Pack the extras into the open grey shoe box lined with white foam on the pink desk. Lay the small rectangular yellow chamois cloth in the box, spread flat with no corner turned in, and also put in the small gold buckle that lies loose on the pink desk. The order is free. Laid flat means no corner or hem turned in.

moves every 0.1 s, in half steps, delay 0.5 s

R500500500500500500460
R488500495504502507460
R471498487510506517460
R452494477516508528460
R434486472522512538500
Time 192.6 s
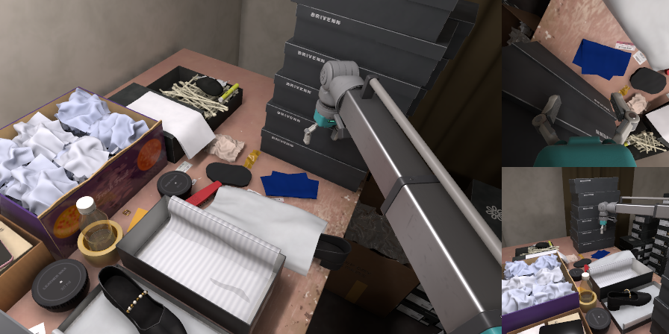C544 R558637419500600499404500472070e560588394

R421478468524514544500
R414470465523514547500
R408462462516514551500
R402458460506512553500
R396458462491510552500
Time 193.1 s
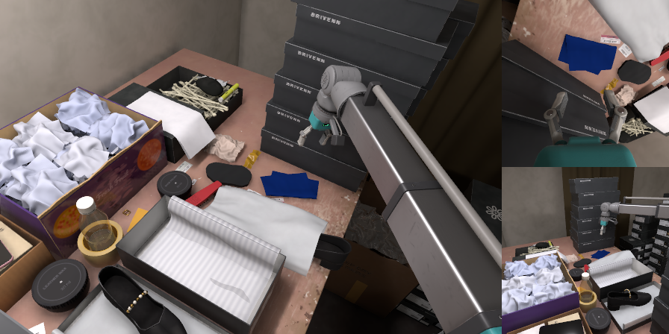C544 R547636415481597512404484477043e560588384

R390460463477506548500
R388470464462502539500
R388480464448496526500
R389490466441494514500
R393496468440492501500
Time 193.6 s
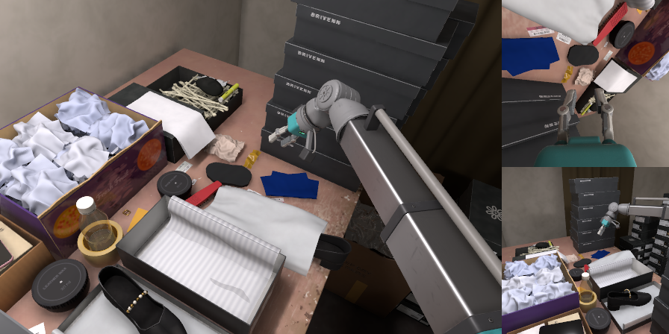C544 R522626404443578525418444486027e554588368

R398500470443492490500
R401502470445492482500
R407504472451492476500
R412506473458492472500
R414506472463494469500
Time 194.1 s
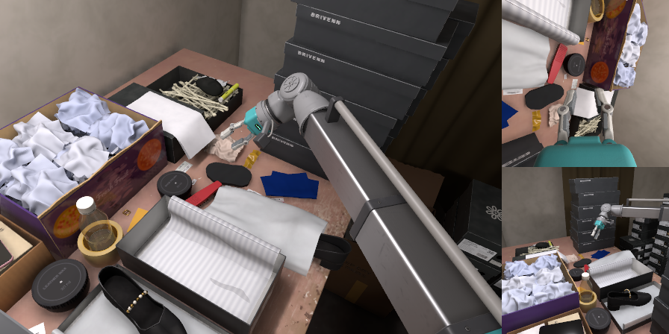C544 R492622395428569490430430516027e533588375

R415506474468496466500
R415506474475498466500
R414504472478498467500
R425502475482498469500
R437502479487500475500
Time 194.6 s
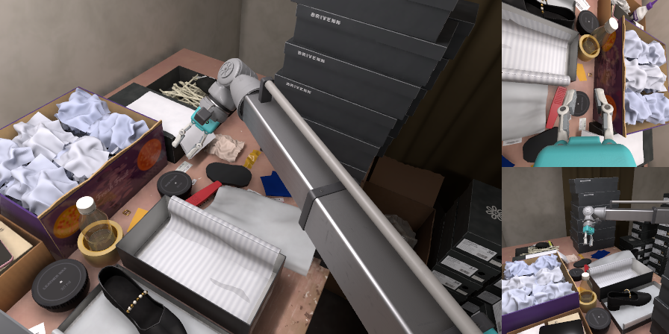C544 R466623387447572455416460536027e502588386

R454500485493500483500
R471498490497500490500
R485500495497500495500
hold
hold
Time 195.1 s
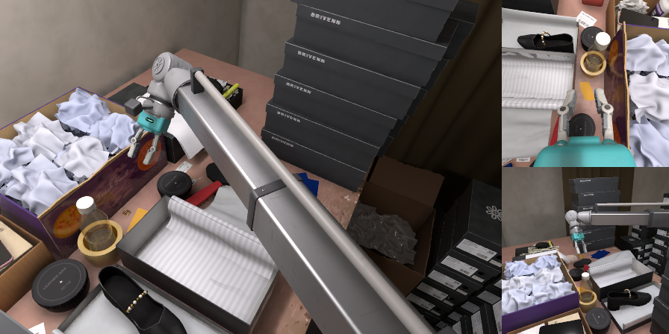C544 R445625381469574441408494540027e472588388

R500498500
hold
hold
hold
R500502500
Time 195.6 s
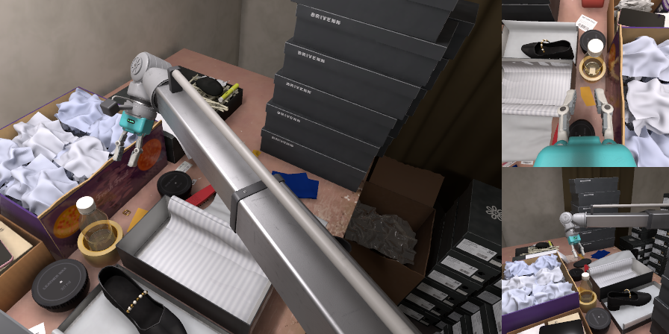C544 R441625379473574438408500540027e467588387

R500510500e499510498
R500522500e499522498
R500534500e499534498
R500544500e499540498
R502552499e500544496
R502556499e499544494
R499554498e497544495
R499554498e498544497
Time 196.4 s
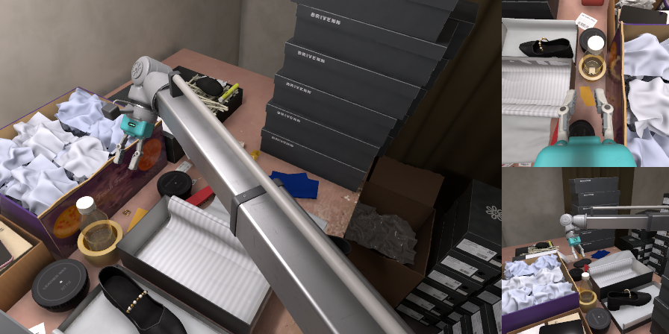C544 R441629379473574439408500540027e467593387

R500552500e499544498
R501550502e500544500
R500550500e500544500
R500552500e499544498
R500552500e499544498
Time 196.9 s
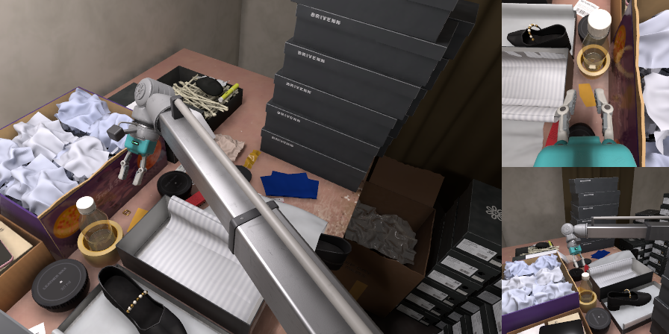C544 R441642379474576440408500540027e466605386

R500552500e499544498
R500552500e499544498
R502552499e499544498
R502552499e499544498
R500550500e500544500
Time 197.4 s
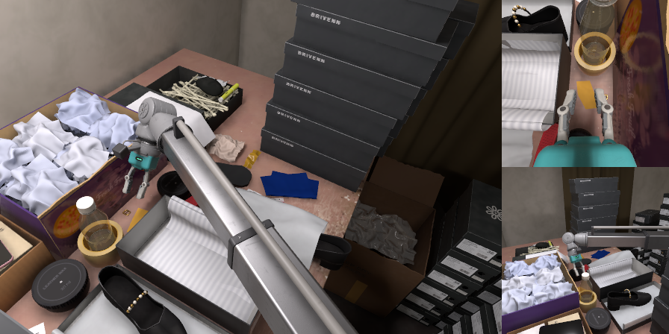C544 R441655379474575440408500540027e466618387

R500546500e498542501
R500540500e500544504
R500528500e501532502
R500514500
hold
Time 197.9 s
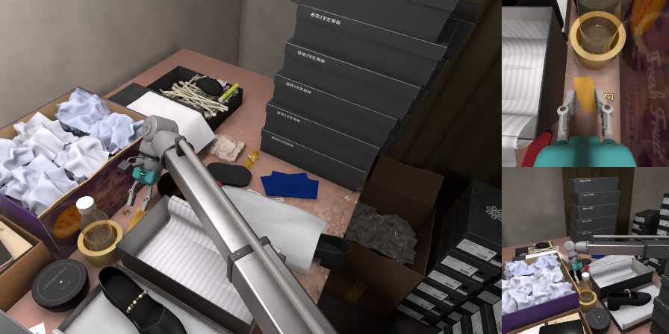C544 R441667379474575440408500540027e467630387

hold
R500500500503500498500
R499512494512502493500
R497524490520502491500
R497524490523500491500
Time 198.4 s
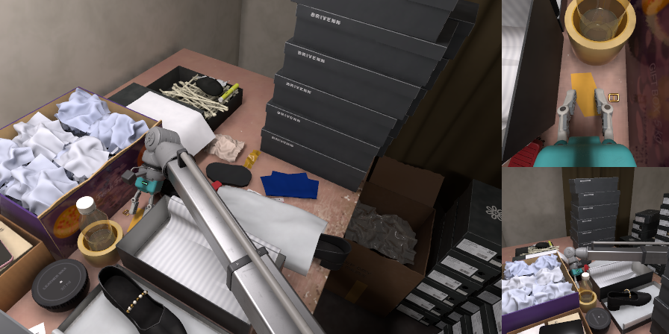C544 R441674379473574439408500540027e467637387

R500520496519500493500
R501512497513500495500
R500508500507500496493
R500504500503500498500
R500504500502500499490
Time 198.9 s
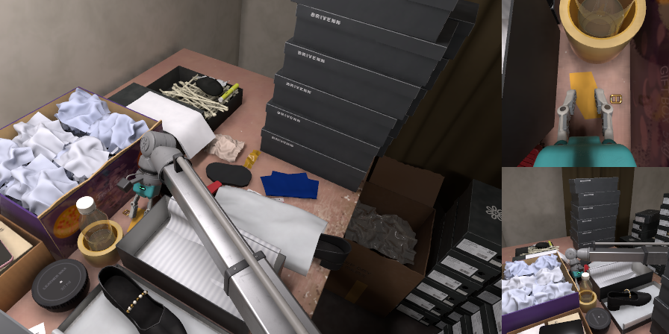C544 R440677378477583448409500540027e465637381

R498504501502500499490
R497506502500498500491
R498506501500498500500
R498506501502500499495
R498504501502500499495
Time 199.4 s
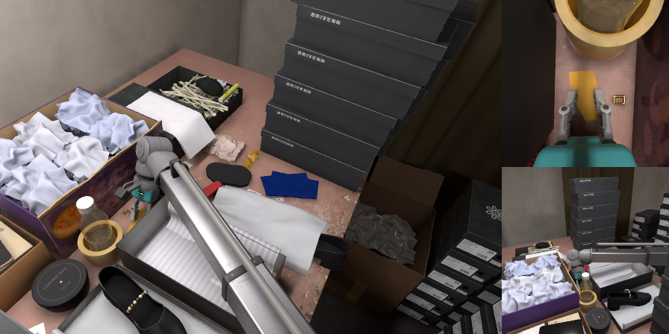C544 R441679377479586454409499540018e464637379

hold
hold
hold
R499494498e498490497
R499478498e498472497
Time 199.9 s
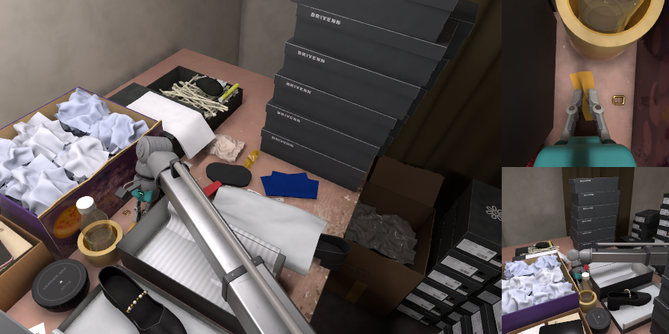C544 R440679377479586454408499540003e464637379

R499458498e498460501
R500446500500498500500e500454504
R498446501e500454504
R500454500e500456500
R502466499e501466497
hold
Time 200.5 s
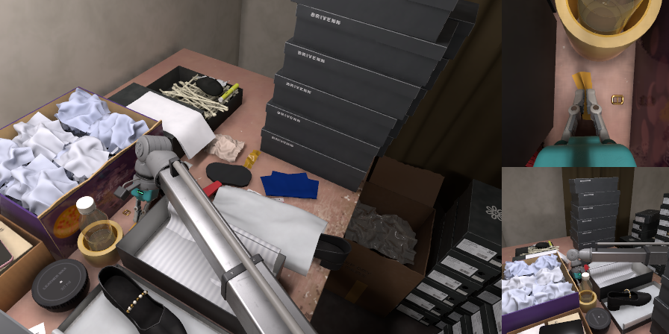C544 R440676377479586454408499540002e464632378

hold
hold
hold
R504492502497504511500
R509484504493510523500
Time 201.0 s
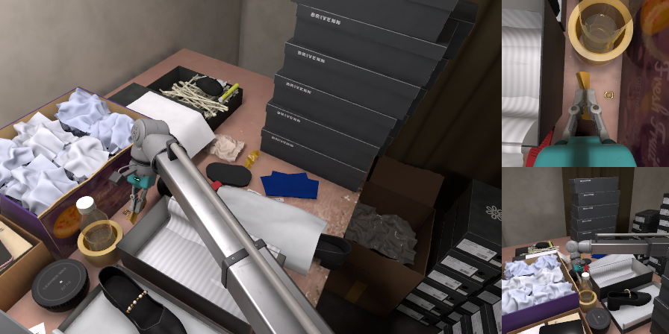C544 R440665377480586454408499539002e464622378

R516472504490514534500
R517462501489518544500
R518454494490522546500
R518450487492524545500
R518450475494530541500
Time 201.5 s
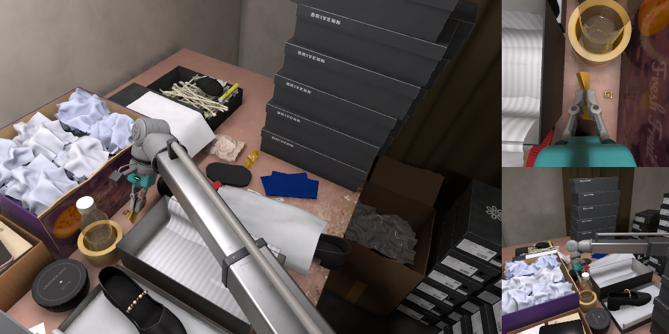C544 R441664378474584453409494541002e469623379

R523454468494538534500
R534470459492544518500
R546490456487550501500
R549512457482556485500
R548528460478558474500
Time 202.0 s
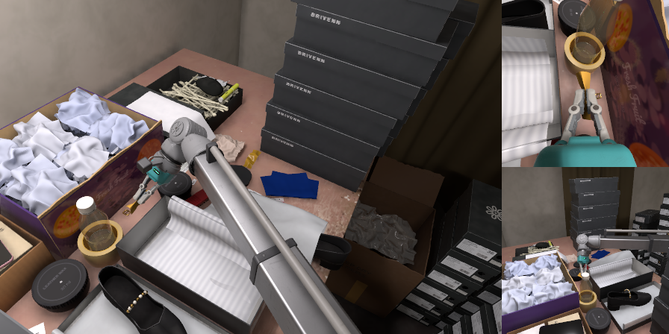C544 R445653376435562456427466559002e491623374

R547534461475560470500
R546534464475562470500
R541532467475564473500
R534530468477564477500
R524524474484552484500
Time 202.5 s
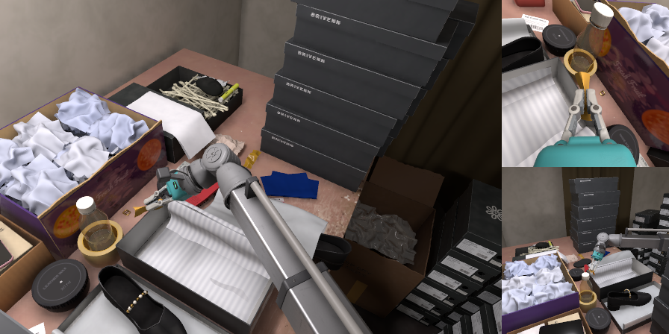C544 R456650365419557484463472588002e508623348

R517516481489538490500
R508508490494520494500
R502502496496506498500
hold
hold
